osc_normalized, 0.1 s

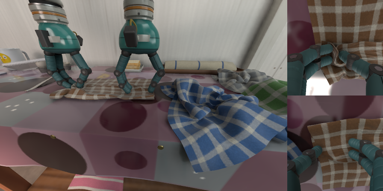R 428 45 818, -1 1 -100, -1 100 1, 46, tips 0 -32 146, 12 31 147, -12 32 147. L 433 242 817, -1 0 -100, -1 -100 0, 10, tips 0 15 142, 12 -12 143, -12 -12 143. Base. Head 6 29. Camera 184 9 925, 87 9 -48, 10 -99 0

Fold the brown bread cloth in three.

[0.000, 0.000, 0.000, 0.000, 0.000, 0.000, 0.27, 0.000, 0.000, 0.000, 0.000, 0.000, 0.000, 0.000, -0.008, -0.003, 0.001, 0.007, 0.006, 0.000, 0.000, 0.000, 0.75, 0.000, 0.006, -0.001, 0.000, 0.000, 0.000, 0.000, 0.000, 0.000, 0.000, 0.000, 0.000, 0.000, 0.000]
